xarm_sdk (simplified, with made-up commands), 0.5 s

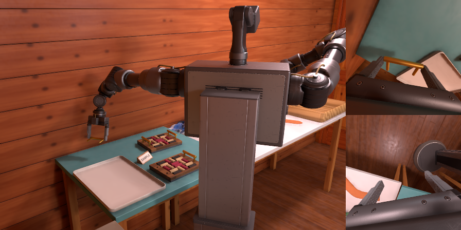R 440 -179 238, 0 0 -100, -100 -1 0, 110. L 286 790 116, -29 1 -96, -3 -100 0, 99. Base. Camera -1057 -129 766, 90 31 -32, 32 -95 -1
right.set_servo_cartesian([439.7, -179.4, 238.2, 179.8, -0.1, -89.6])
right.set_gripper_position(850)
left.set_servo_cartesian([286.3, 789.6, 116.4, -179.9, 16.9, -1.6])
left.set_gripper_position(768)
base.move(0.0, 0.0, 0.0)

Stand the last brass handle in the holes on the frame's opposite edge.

right.set_servo_cartesian([439.5, -180.1, 242.1, 179.8, -0.1, -89.6])
left.set_servo_cartesian([286.0, 788.8, 121.1, -179.9, 16.8, -1.7])
left.set_gripper_position(692)
